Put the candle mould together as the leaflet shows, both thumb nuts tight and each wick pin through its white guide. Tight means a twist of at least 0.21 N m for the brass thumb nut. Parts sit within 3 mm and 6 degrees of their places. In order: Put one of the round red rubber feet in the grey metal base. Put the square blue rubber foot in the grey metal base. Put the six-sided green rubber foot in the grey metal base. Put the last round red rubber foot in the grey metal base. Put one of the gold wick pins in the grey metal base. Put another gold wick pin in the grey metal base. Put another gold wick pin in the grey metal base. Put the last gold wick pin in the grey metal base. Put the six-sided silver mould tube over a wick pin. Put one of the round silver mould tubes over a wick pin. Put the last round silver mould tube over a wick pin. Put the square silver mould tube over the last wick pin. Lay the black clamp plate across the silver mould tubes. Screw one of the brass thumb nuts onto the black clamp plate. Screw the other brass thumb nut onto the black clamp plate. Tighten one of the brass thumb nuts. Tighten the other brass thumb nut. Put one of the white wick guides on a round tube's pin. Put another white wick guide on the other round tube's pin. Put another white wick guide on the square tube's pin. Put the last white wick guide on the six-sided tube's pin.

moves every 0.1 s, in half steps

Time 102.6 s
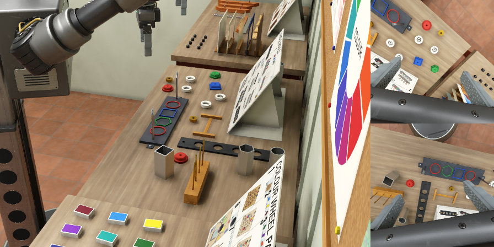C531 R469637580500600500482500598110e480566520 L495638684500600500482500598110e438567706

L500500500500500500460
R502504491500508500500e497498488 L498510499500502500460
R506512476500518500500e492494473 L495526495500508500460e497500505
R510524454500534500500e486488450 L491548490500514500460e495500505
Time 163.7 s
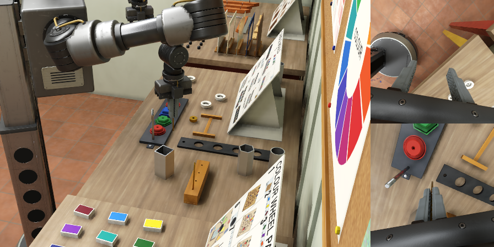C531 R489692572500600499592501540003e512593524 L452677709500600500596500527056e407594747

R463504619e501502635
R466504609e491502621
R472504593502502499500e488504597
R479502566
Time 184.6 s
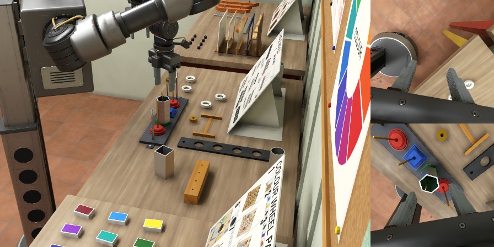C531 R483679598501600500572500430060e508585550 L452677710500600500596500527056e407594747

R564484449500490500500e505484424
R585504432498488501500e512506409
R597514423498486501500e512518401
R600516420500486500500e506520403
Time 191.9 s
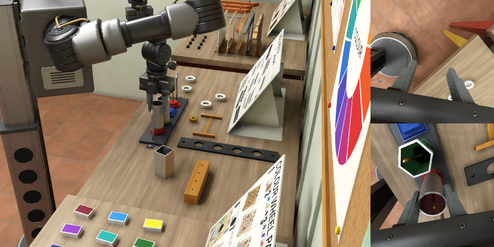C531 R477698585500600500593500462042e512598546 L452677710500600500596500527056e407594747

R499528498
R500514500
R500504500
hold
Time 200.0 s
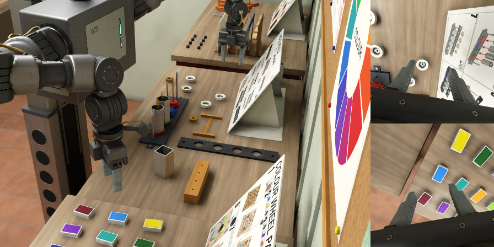C531 R455682470500600500548500412060e405596440 L548685666499600500593500464060e516604715

L562514617500494500500e469522536
L564514617501494498500e479516522
L575512612501492498500
L586512598502492499500
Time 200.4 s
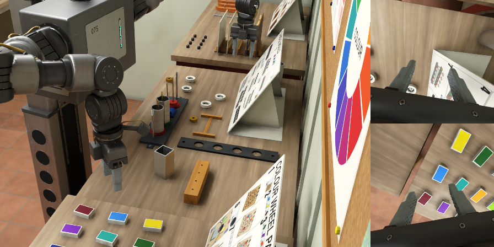C531 R455682470500600500548500412060e405596440 L563688691499600499595500469060e512608720

L604512566502492499500
L620512535503492497500
L615510501
L596506481
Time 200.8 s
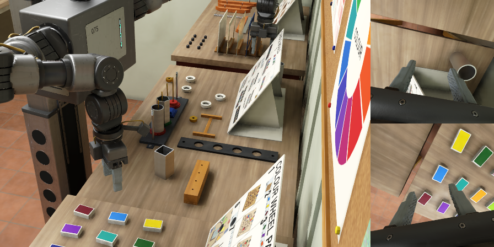C531 R455682470500600500548500412060e405596440 L585690700499600499596500474060e526607704

L573504473502498499500
L555502474
L545502475501498498500
L538502479
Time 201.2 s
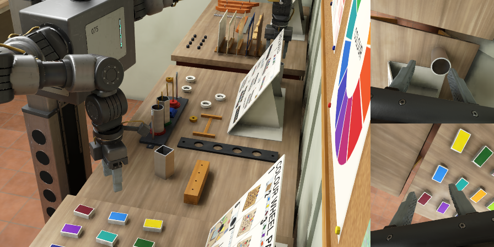C531 R455682470500600500548500412060e405596440 L598691695500600500597500475060e537610685

L521502488
L509500493500500500500
hold
hold
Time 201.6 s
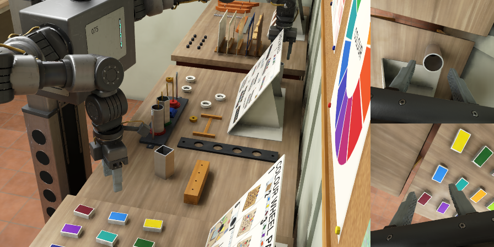C531 R455682470500600500548500412060e405596440 L601691693500600500597500475060e540613679

hold
L500500500
L500510500
L502526499
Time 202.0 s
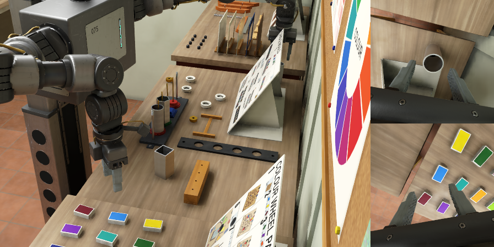C531 R455682470500600500548500412060e405596440 L601693693500600500597500475060e540613679

R500500500 L504544499
L504558499
L501556502
L501544502
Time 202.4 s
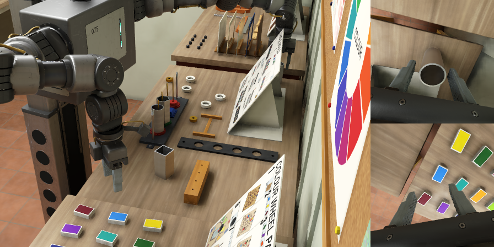C531 R455682470500600500548500412060e405596440 L601704693500600500597500475060e540620679

L500526500
hold
hold
hold
L500500500
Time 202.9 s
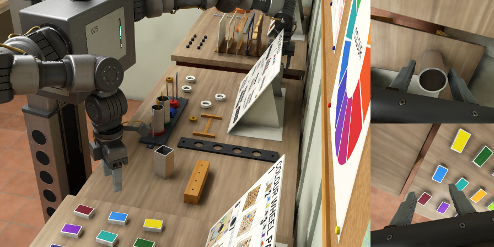C531 R455682470500600500548500412060e405596440 L601706693500600500597500475060e540622679

L500500500500500500460
L500500500500500500460
L500500500500500500460
hold
L500500500500500500460
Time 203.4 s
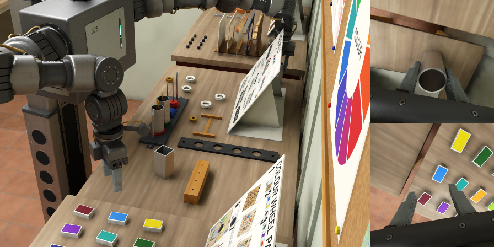C531 R455682470500600500548500412060e405596440 L601706693500600500597500475043e541622679

L500500500500500500490
L498496501500500500490
L496482501500500500490
L493466504
L484460509
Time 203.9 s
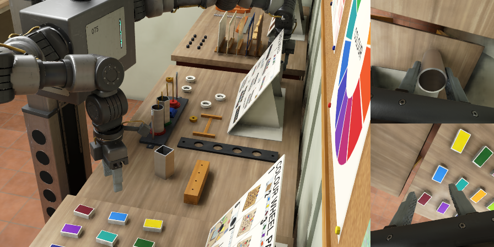C531 R455682470500600500548500412060e405596440 L601703693500600500597500475043e540619680

L471464514
L462476519
L455486523
L439492528
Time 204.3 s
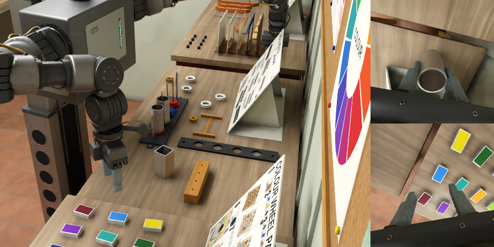C531 R455682470500600500548500412060e405596440 L593697697500600500597500475043e533613694

L420492527
L395486517
L378482501498498501500
L381478477
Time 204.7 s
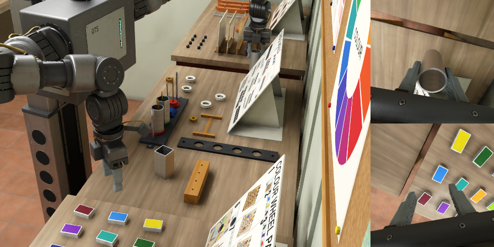C531 R455682470500600500548500412060e405596440 L573695700501600500597499476043e516613717

L392476456e438496553
L402474432e460476528
L407472414499498502500e481470507
L414470402e498464494
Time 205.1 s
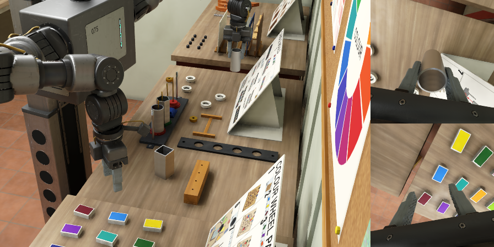C531 R455682470500600500548500412060e405596440 L551690687501600500597499476043e506610725

L423470391
L434470386499498504500
L441470380
L448470375e557424413
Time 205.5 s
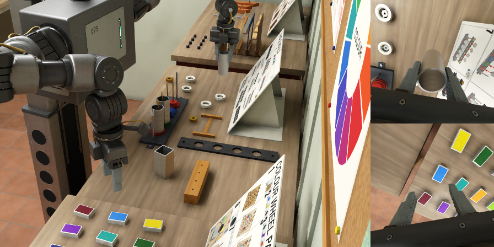C531 R455682470500600500548500412060e405596440 L537683664501600500597499478043e512600717

L453472372499498502500e558420398
L458472373e555426385
L461472370
L465472369
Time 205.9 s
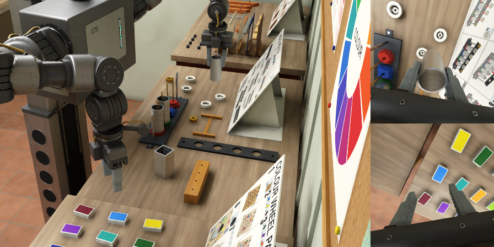C531 R455682470500600500548500412060e405596440 L529677638501600500598499479043e524584694

L469472368499498502500
L473472366e521452361
L475474366e511456362
L479478381
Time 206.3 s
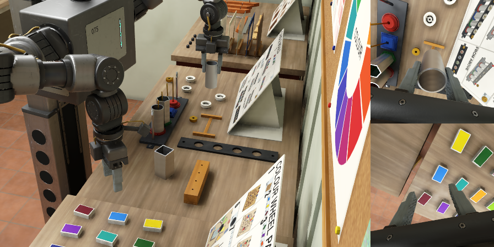C531 R455682470500600500548500412060e405596440 L523671610501600500598499480043e529574665

L484482399
L492486421499498502500
L498488440
L498490451
